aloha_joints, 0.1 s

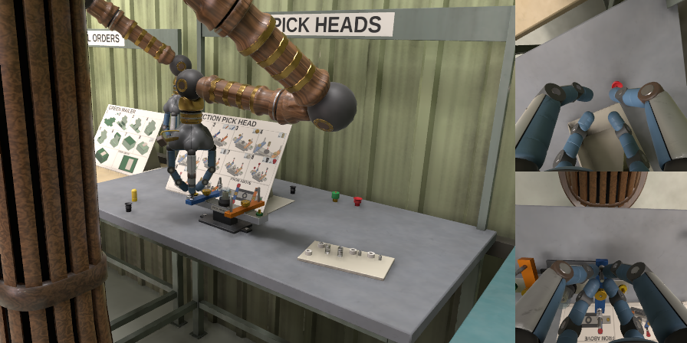R joints 36 55 -114 130 48 -97 53, 358 -5 116, 0 0 -100, 69 73 0, 16, tips 0 -18 179, 17 0 179, 0 17 179, -17 0 179. L joints 51 94 -125 92 93 -55 -121, 686 396 139, 0 0 -100, 93 36 0, 42, tips 0 31 179, 31 0 178, 0 -30 179, -30 0 179. Torso joints 533. Base. Camera -524 -940 507, 76 60 -26, 63 -78 3
[0.898, 1.638, -2.174, 1.597, 1.629, -0.968, -2.108, 0.21, 0.000, 0.031, 0.179, 0.031, 0.000, 0.178, 0.000, -0.030, 0.179, -0.030, 0.000, 0.179, 0.631, 0.954, -1.992, 2.274, 0.843, -1.688, 0.921, 0.08, 0.000, -0.018, 0.179, 0.017, 0.000, 0.179, 0.000, 0.017, 0.179, -0.017, 0.000, 0.179, 0.533, 0.000, 0.000, 0.000]

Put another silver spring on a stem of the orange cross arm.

[0.898, 1.638, -2.174, 1.598, 1.628, -0.968, -2.106, 0.21, 0.000, 0.032, 0.179, 0.031, -0.001, 0.179, -0.001, -0.031, 0.179, -0.030, 0.000, 0.179, 0.672, 0.985, -1.969, 2.327, 0.884, -1.714, 0.913, 0.12, 0.000, -0.021, 0.179, 0.021, 0.000, 0.179, 0.000, 0.022, 0.179, -0.022, 0.000, 0.179, 0.533, 0.000, 0.000, 0.000]
